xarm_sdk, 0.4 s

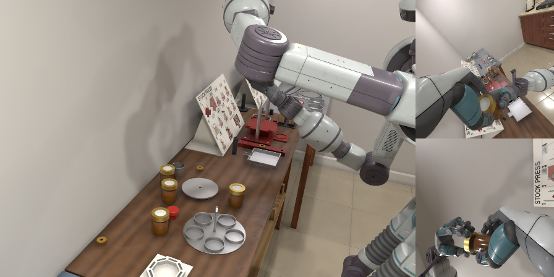R 618 -209 447, 24 67 71, 94 -34 0, 48, tips 22 23 153, 33 91 154, 9 92 154. L 621 -201 505, -1 -1 -100, 8 100 -1, 49, tips 22 -23 153, 33 -91 155, 8 -92 155. Base. Camera 307 1305 862, 27 -86 -43, -94 -33 7
right.set_servo_cartesian([618.1, -209.0, 446.9, 0.1, -45.1, -110.2])
right.set_gripper_position(343)
right.move_thumb(21.9, 23.0, 153.1)
right.move_index(33.3, 91.2, 154.1)
right.move_middle(8.6, 91.5, 154.2)
left.set_servo_cartesian([621.2, -201.2, 504.7, -179.6, -0.4, 175.3])
left.set_gripper_position(347)
left.move_thumb(22.3, -22.7, 153.3)
left.move_index(33.5, -91.5, 154.7)
left.move_middle(8.0, -91.9, 154.6)
base.move(0.0, 0.0, 0.0)

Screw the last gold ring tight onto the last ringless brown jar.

right.set_servo_cartesian([617.0, -209.9, 446.8, 0.8, -45.3, -110.5])
right.set_gripper_position(235)
right.move_thumb(24.3, 57.0, 144.0)
right.move_index(31.6, 72.9, 150.1)
right.move_middle(8.2, 74.5, 148.9)
left.set_servo_cartesian([621.0, -201.5, 504.5, -180.1, -1.0, 135.4])
left.set_gripper_position(243)
left.move_thumb(22.4, -57.5, 143.4)
left.move_index(31.4, -73.7, 150.7)
left.move_middle(8.1, -76.4, 150.2)
base.move(0.1, 0.1, 0.0)
